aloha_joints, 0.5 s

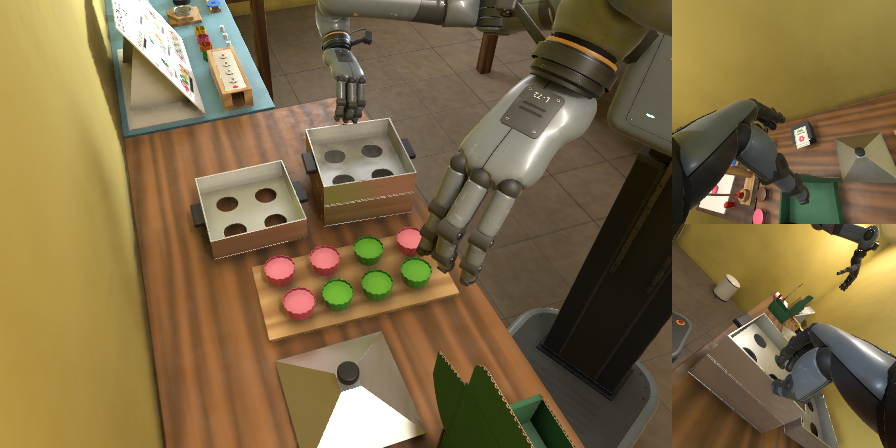R joints -34 52 48 77 119 -102 -107, 230 -609 139, 34 23 -91, 38 85 36, 23, tips 17 27 124, 25 66 124, 6 66 124, -14 67 121. L joints 107 34 -68 69 -105 87 -122, 601 -79 471, 0 0 -100, -100 0 0, 96, tips 17 13 122, 29 -106 123, 6 -107 125, -18 -107 121. Torso joints 716. Base. Camera 948 88 840, -48 -49 -72, -72 70 0
[1.874, 0.597, -1.180, 1.207, -1.835, 1.518, -2.138, 1.00, 0.017, 0.013, 0.122, 0.029, -0.106, 0.123, 0.006, -0.107, 0.125, -0.018, -0.107, 0.121, -0.592, 0.916, 0.844, 1.348, 2.075, -1.782, -1.864, 0.24, 0.017, 0.027, 0.124, 0.025, 0.066, 0.124, 0.006, 0.066, 0.124, -0.014, 0.067, 0.121, 0.716, 0.000, 0.000, 0.000]

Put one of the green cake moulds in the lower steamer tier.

[1.873, 0.597, -1.180, 1.208, -1.835, 1.518, -2.137, 1.00, 0.017, 0.013, 0.122, 0.029, -0.106, 0.123, 0.006, -0.107, 0.125, -0.018, -0.107, 0.121, -0.623, 0.933, 0.884, 1.381, 2.113, -1.792, -1.821, 0.24, 0.017, 0.027, 0.124, 0.025, 0.067, 0.124, 0.006, 0.065, 0.124, -0.015, 0.067, 0.121, 0.716, 0.000, 0.000, 0.000]
